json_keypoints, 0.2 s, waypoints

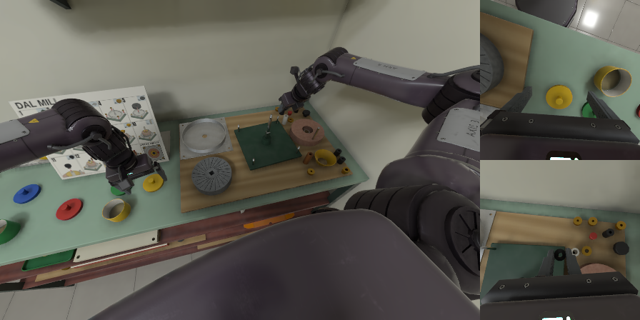R 592 -474 979, 50 0 -86, 0 -100 0, 22. L 488 152 940, 0 0 -100, 0 100 0, 110. Base. Head -25 54. Camera 121 -32 1440, 52 -25 -82, -43 -90 0
{"right": {"points": [531.6, -473.7, 1082.6, 592.0, -453.1, 978.8, 591.8, -495.0, 978.9]}, "left": {"points": [488.0, 152.0, 1060.0, 487.8, 217.0, 940.0, 487.8, 87.0, 940.0]}, "base": [0.0, 0.0, 0.000], "head": [-0.441, 0.951]}

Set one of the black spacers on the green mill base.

{"right": {"points": [521.8, -464.9, 1070.2, 582.9, -455.3, 966.8, 582.7, -475.3, 966.8]}, "left": {"points": [488.7, 152.5, 1059.2, 488.6, 217.4, 939.2, 488.6, 87.4, 939.2]}, "base": [0.0, -0.2, 0.000], "head": [-0.433, 0.952]}
